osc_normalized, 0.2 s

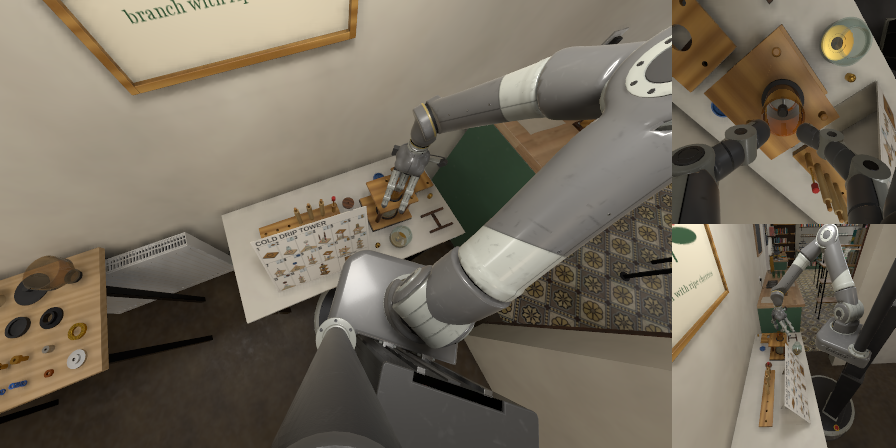R 493 74 286, -1 0 -100, -100 7 1, 26, tips 0 -26 176, 30 122 159, 0 23 178, -30 124 157. Base. Head 17 69. Camera -6 173 995, 35 10 -93, 29 -96 0

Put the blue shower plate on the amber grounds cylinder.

[0.000, 0.000, 0.000, 0.000, 0.000, 0.000, 0.67, 0.000, 0.000, 0.000, 0.000, 0.008, -0.002, 0.000, 0.000, 0.000, 0.000, 0.003, -0.007, 0.000, 0.000, 0.000, 0.000, 0.000]
